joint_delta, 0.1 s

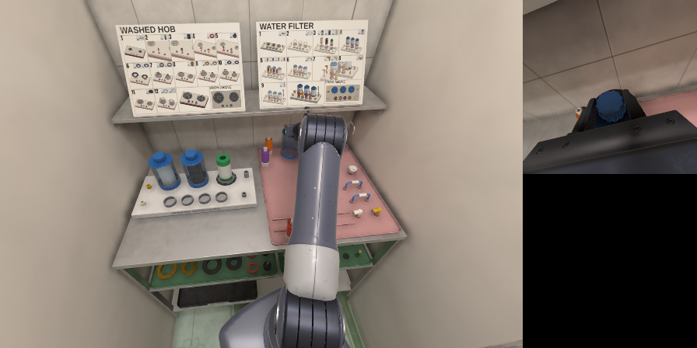R joints 34 61 55 81 16 -89, 743 -388 187, 85 -25 -46, -28 -96 0, 47. Torso joints 509. Base. Camera 16 117 738, 64 -30 -70, -43 -90 0

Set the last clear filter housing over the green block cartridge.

R489427620593489400488 B500500500
